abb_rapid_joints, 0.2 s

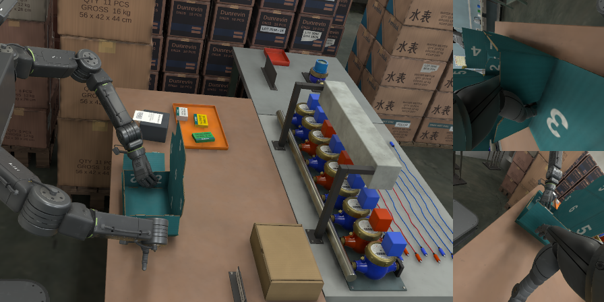R joints 83 50 -109 70 136 -58 -88, 541 -268 920, -1 1 -100, 5 100 1, 81, tips 12 -31 89, 18 110 90, 3 111 91, -11 111 88, -26 104 70. L joints 76 40 -111 89 65 -19 -40, 570 127 855, 56 13 -82, 1 99 17, 0, tips 11 -30 105, 17 -40 103, 4 -40 105, -11 -39 102, -23 -40 92. Torso joints 788. Base. Camera 424 -1370 2053, 21 81 -55, 97 -14 18
T_ROB_R: MoveAbsJ [83.4,49.9,-109.1,69.5,136.4,-58.0,-87.9], vmax, fine, tool0;
T_ROB_R: g_MoveTo 80.6;
T_ROB_R: Set_thumb [12.3,-31.4,89.2];
T_ROB_R: Set_index [17.8,109.9,89.5];
T_ROB_R: Set_middle [3.4,110.7,91.2];
T_ROB_R: Set_ring [-10.7,110.7,87.7];
T_ROB_R: Set_little [-25.9,104.0,70.2];
T_ROB_L: MoveAbsJ [75.6,39.6,-111.2,88.7,65.1,-19.2,-40.0], vmax, fine, tool0;
T_ROB_L: g_MoveTo 0.0;
T_ROB_L: Set_thumb [11.2,-29.9,104.8];
T_ROB_L: Set_index [16.6,-40.4,102.9];
T_ROB_L: Set_middle [4.1,-40.3,105.1];
T_ROB_L: Set_ring [-10.7,-38.6,102.0];
T_ROB_L: Set_little [-23.5,-40.0,91.7];
Set_torso [788.2];
Set_base [0.0,0.0,0.0];

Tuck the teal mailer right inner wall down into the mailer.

T_ROB_R: MoveAbsJ [83.5,48.2,-109.5,68.0,136.6,-57.4,-88.1], vmax, fine, tool0;
T_ROB_R: Set_thumb [12.3,-31.6,89.1];
T_ROB_R: Set_index [17.7,109.8,90.4];
T_ROB_R: Set_middle [3.4,110.7,91.1];
T_ROB_R: Set_little [-25.9,103.9,70.4];
T_ROB_L: MoveAbsJ [74.0,39.6,-110.6,88.0,62.0,-18.3,-38.8], vmax, fine, tool0;
T_ROB_L: g_MoveTo 0.2;
T_ROB_L: Set_thumb [15.0,-50.9,96.5];
T_ROB_L: Set_index [17.1,-36.8,102.0];
T_ROB_L: Set_middle [4.2,-35.2,102.3];
T_ROB_L: Set_ring [-9.8,-36.4,100.8];
T_ROB_L: Set_little [-23.4,-39.9,91.7];
Set_base [0.0,0.1,0.0];
